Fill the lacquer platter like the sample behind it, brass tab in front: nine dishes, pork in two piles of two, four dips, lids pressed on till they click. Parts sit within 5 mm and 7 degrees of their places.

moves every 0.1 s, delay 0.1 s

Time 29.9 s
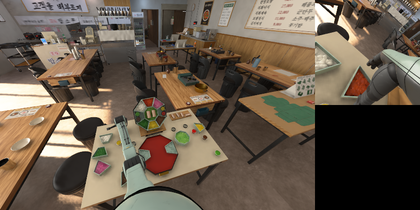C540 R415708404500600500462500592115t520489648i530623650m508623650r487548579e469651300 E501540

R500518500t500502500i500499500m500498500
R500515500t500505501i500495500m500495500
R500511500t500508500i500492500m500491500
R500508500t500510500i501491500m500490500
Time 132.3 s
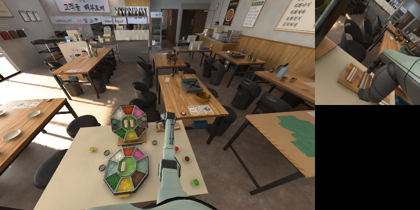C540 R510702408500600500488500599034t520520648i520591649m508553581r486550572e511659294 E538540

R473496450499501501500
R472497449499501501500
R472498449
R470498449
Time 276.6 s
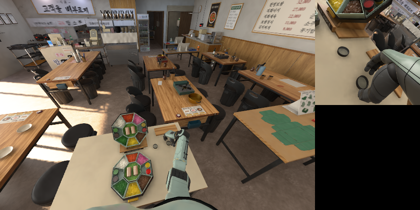C540 R526739388500600500435500576051t519522648i531592650m509591650r487548580e523660289 E538540

R500509500t500511500i500490500m500489500
R500506500t500504500i500494500m500494500
Rt500502500i500495500m500495500
Rt500500499i500499500m499498500
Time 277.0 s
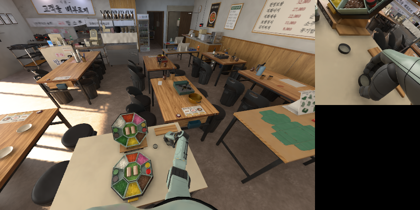C540 R526741389500600501435500576039t519527649i531584650m509584650r487548580e523660291 E538540

Rt500505499i500498500m499497499r500500498
Rt501508498i500498499m500497498r500500496
Rt500508499
Ri500497499m500496499r500500496
Rr500500497
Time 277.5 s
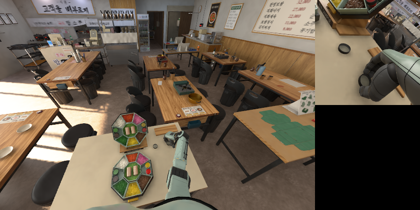C540 R526741389500600501435500576038t520528648i531584650m508584650r487548576e523660290 E538540

Rr500500497
Rr500501497
R500501499
R500497499r500501497
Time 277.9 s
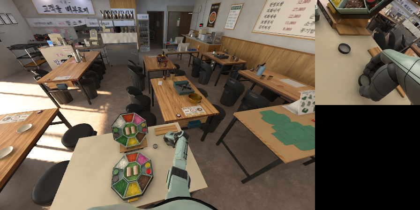C540 R526741389501600501435500576037t520528648i531584650m508584650r487549572e523660290 E538540

R500492499
R500485500i499497500r500501497
R500479500
R500473500
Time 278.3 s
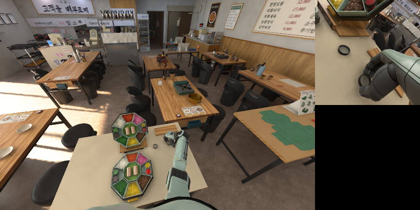C540 R526736388501600501435500576037t519528648i531584650m508584650r487550569e522661288 E538540

R500471500r500501499
R500474500
R498480498
R493488491499497501500
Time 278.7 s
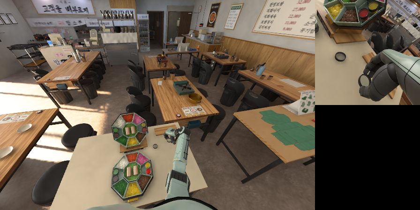C540 R526724388501600501435500576037t519528648i530584650m508583650r487551568e522662286 E538540

R487494482499494500500
R480496472500490500500
R475495463500487500500
R471495457500486500500
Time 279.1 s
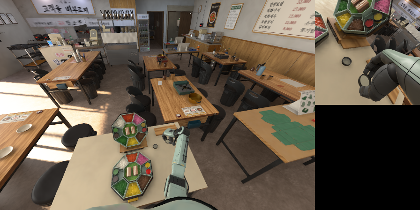C540 R519721378501600501427500568037t519528648i530584650m508583650r487551568e518667277 E538540

R468497454499485501500
R467498454499484501500
R468499454499484500500
R468501453499484500500
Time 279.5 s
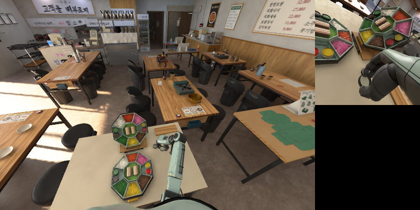C540 R503719356501600501412500547037t519528648i530584650m508583650r487551568e512672263 E538540

R467502453498484501500
R467504453498484501500
R468505454499484501500
R471505459499486500500
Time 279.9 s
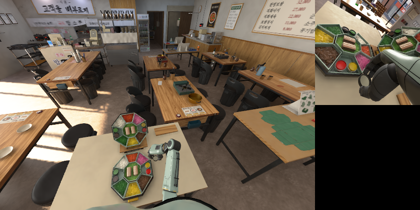C540 R489721336500600501403500525037t519528648i530584650m508583650r487551568e507675248 E538540

R476505466499489500500
R484504476499492501500
R490503486499495501500
R495502493499497501500
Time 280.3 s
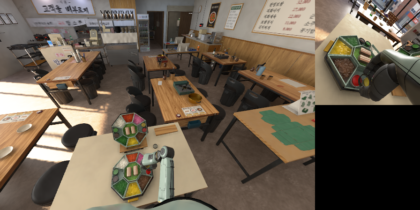C540 R482722325501600501401501513037t519528648i530584650m508583650r487551568e506675241 E538540

R497501496
hold
hold
hold
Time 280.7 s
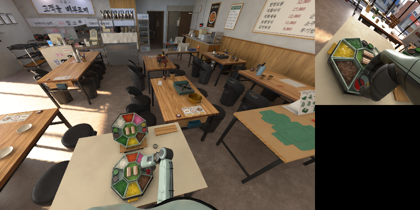C540 R480722323500600500401500511037t519528648i530584650m508583650r487551568e506675240 E538540

hold
Rt499507499
hold
hold
R500507500500499500500
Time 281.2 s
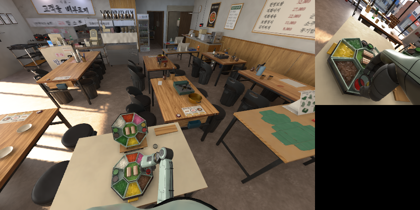C540 R480722323500600500401500511037t519528648i530583650m508584650r487551568e506675240 E538540

R500515500
R500517500
R500514500
R500510500
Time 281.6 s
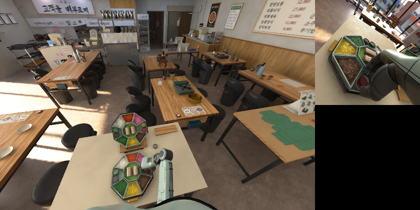C540 R480730323500600500400500510037t519528648i530583650m508584650r487551568e506675240 E538540

R500506499t500505499i500498499m500497499
R500503500t500502500i500499500m500499500
R500501500t500499500i500501500m500501500
hold
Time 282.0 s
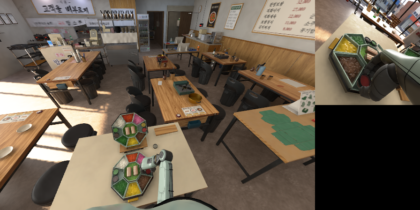C540 R480731323500600500400500510039t519527649i531584650m508584650r487551568e506675240 E538540

Rt500499500i500501500m500501500
Rt500499500i500502500m500501500
Rt500497500i500503500m500503500
Rt500495500i500505500m500506500r500499503
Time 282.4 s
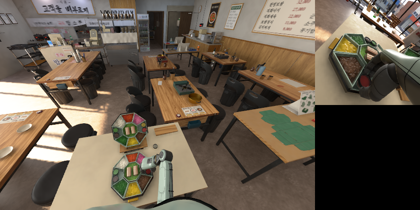C540 R480731323500600500400500510042t518525649i531586650m508586650r487551568e506675240 E538540

Rt501497500m500505500r500498507
Ri500503500r500497508
Rr500498508
hold
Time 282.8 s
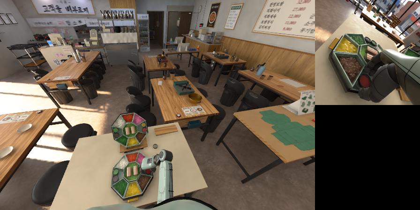C540 R480731323500600500400500510050t519522649i531590650m508591650r487548576e506675240 E538540

Rr500500503
Rr500500502
hold
R500499500
R500495500
R500491500
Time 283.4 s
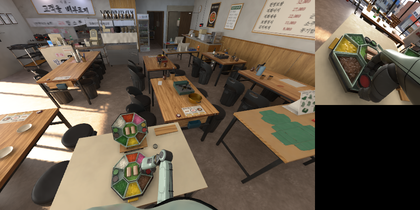C540 R480730323500600500400500510050t519522649i531590650m508591650r487548580e506675240 E538540

R502491500
R505493499
R512496499
R518498498
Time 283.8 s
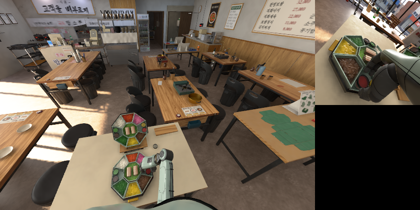C540 R482727323500600500400500510050t519522649i531590650m508591650r487548580e506675240 E538540

R518500498
R514502498
R508503499
R502505500500500499500
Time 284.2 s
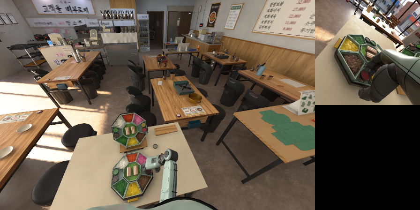C540 R489727322500600500401500510050t519522649i531590650m508591650r487548580e506675240 E538540

R500511500
R500517500
R501516500
R501516500
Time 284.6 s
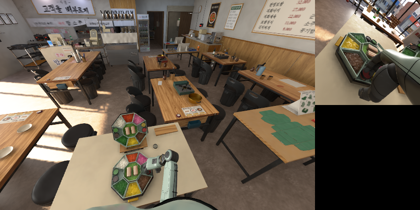C540 R488730324498600501400498510048t519522649i531589649m508589649r487548580e506675241 E538540

Ri500502501
R501514500
R501508500i500503502m500503502
R501502499i500504502m500504502
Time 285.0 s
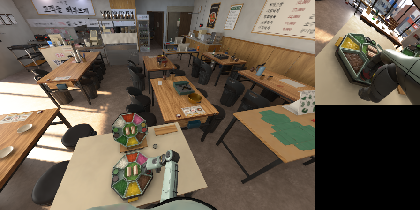C540 R488730323497600501401497510048t519522649i531589649m508589649r487548580e506675241 E538540

R500496500
R497492500m500503501
R490492501i500501500m500501500
R483496501i500499499m500499499
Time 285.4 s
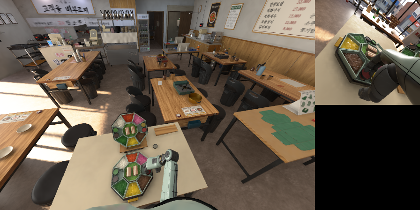C540 R488727322500600500401500510052t519522649i531592651m508592651r487548580e506675240 E538540

R482500502i500498499m500498499
R484503502
R490507502
R496510501t500501500i500499500m500499500
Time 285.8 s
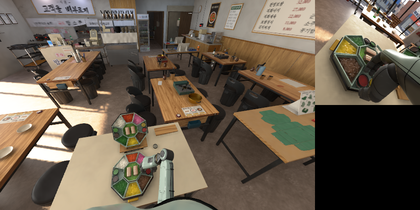C540 R481728323501600500401501510050t519522649i531590650m508591650r487548580e506675240 E538540

R499510500t500505500i500495500m500495500
R500508499t500508500i500492500m500492500
R500505500t500510500i500490500m500490500
Rt500502500i499500500m500500499r500500499
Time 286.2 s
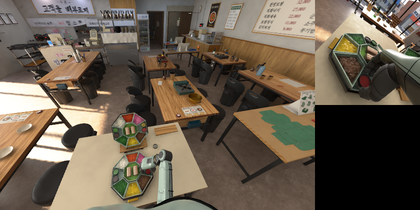C540 R480732323500600500401500510038t519527649i531584650m508584650r487548580e506675240 E538540

Rt501504499i500500499m500501499r500500497
Rr500500496
R501500500t500507499i500496500m500496500
R500498500r500500496
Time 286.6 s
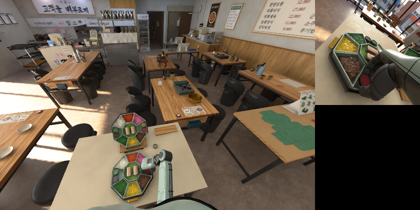C540 R480732323500600500401500510038t520529648i531585650m508586649r487548576e506675240 E538540

R500496500i499495500
R500496500r500500497
Rr500501497
R500499500i500497499
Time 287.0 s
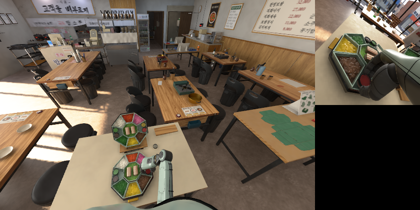C540 R480730323500600500401500510038t519528649i530584650m508584650r487548572e506675240 E538540

hold
Rr500501498
hold
hold
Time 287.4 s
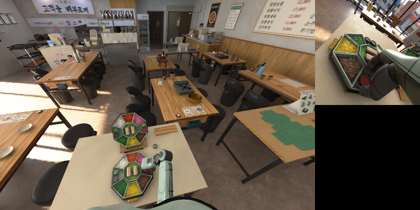C540 R480730323500600500401500510038t519528649i531584650m508584650r487550570e506675240 E538540

R500502500
R500504500
R500504500
R500503500t501505499m500498499r500501500
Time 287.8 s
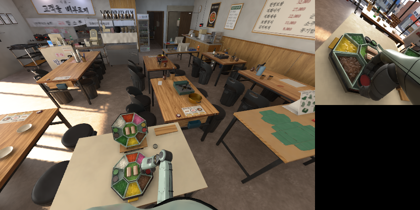C540 R480731323500600500401500510038t519528649i531584650m508584650r487550569e506675240 E538540

R500502500t500502500i500499500m500499500
Rt500499500i500501500m500501500r500499500
Rr500499500
Rt500499500i500501500m500501500
Rt500499500i500501500m500501500
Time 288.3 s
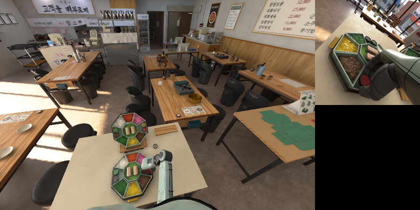C540 R480732323500600500401500510040t519527649i531585650m508585650r487550569e506675240 E538540

Rt500497500i500503500m500503500
Rt500495500i500505500m500505500r500500503
Rr500499506
Rr500499507
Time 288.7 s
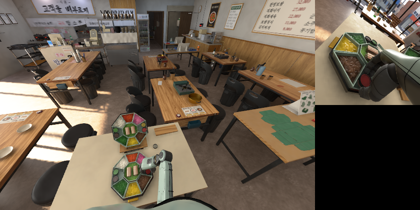C540 R480732323500600500401500510049t519522649i531590650m508590650r487549572e506675240 E538540

Rr500499507
hold
Rr500500503
hold
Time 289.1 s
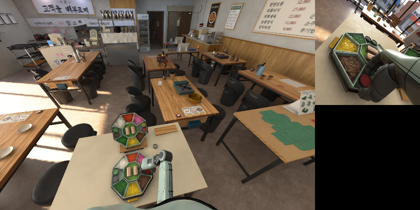C540 R480732323500600500401500510050t519521649i531590650m508590650r487548579e506675240 E538540

hold
R500496500
R500491500
R500484500
R500480500500501500500t500499500i500501500m500501500
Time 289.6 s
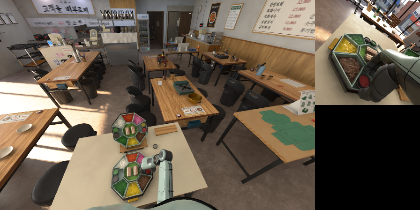C540 R480727323500600500401500510051t519521649i531590650m508591650r487548579e506675240 E538540

R501484505500505500500t500496500i500504500m500504500
R502489510500510500500
R503493516500516500500
R504495520500521500500
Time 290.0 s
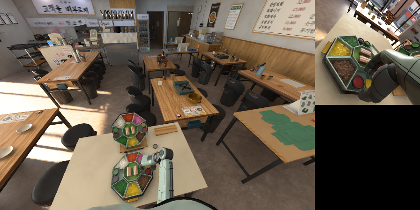C540 R481723328501600500403500525058t519518649i531594650m508594650r487548579e506675240 E538540

R505496523500524500500
R505496524500526500500
R505497525501527500500
R505498525501527500500
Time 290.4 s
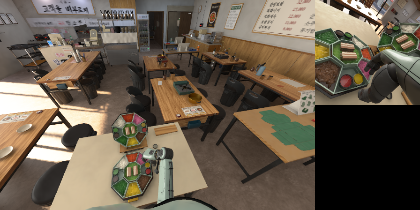C540 R483721338500600499420501560058t519518649i531594650m508595650r487548579e506675240 E538540

R505498525501527500500
R505498525501527500500
R505499525501526500500
R505500526501526499500
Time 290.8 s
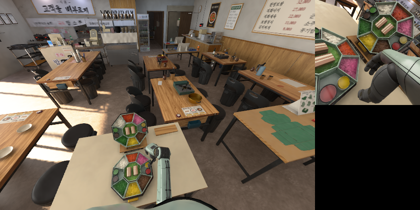C540 R485720349500600499450501587058t519518649i531594650m508595650r487548579e506675241 E538540

R505500525501526499500
R504500524502526500500
R504500524502525500500
R505501523501525499500
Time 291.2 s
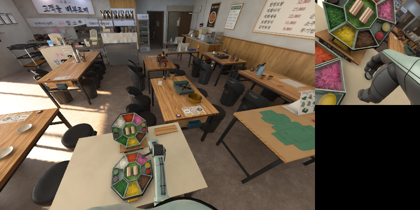C540 R488720360499600500487500599058t519518649i531594650m508595650r487548579e505675246 E538540

R505501523500525499500
R504501524500525499500
R505502525501526499500
R505502525501526500500
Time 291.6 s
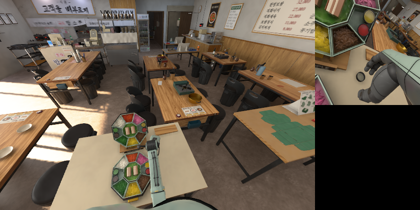C540 R490721371500600500526500597058t519518649i531594650m508595650r487548579e502674256 E538540

R504502522500523500500
R504502518500519499500
R502502513500514499500
R501501508500509499500
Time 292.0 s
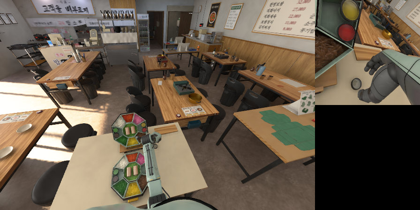C540 R491722379500600500554500584058t519518649i531594650m508595650r487548579e499671267 E538540

R501500504
R501499501501501500500
hold
R500500499500500500500
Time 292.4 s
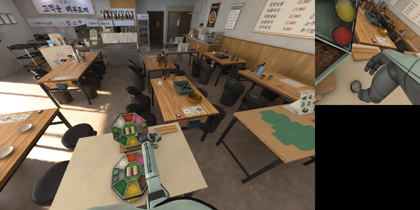C540 R492722380500600501556499583058t519518649i531594650m508595650r487548579e498671268 E538540

R500502500
R501508501
R503515501499500500500
R502521500
